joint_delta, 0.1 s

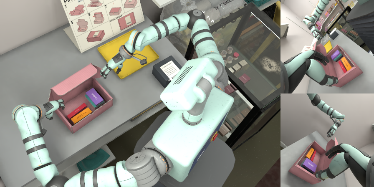R joints 71 64 -61 121 96 -51 18, 435 -65 1069, 11 17 -98, 37 91 20, 54, tips 13 6 105, 18 72 105, 3 73 105. L joints 51 55 -28 86 138 -99 -33, 499 216 1049, 7 -16 -99, 7 99 -15, 50, tips 13 -8 105, 18 -71 106, 3 -71 106. Torso joints 301. Base. Camera -76 549 2340, 24 -42 -87, -80 -60 7

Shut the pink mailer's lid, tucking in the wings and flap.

R554501490465506457607501t500500500i500500500m500500500 L581500476438510495575504t500502500i500498500m500498500 B500500500
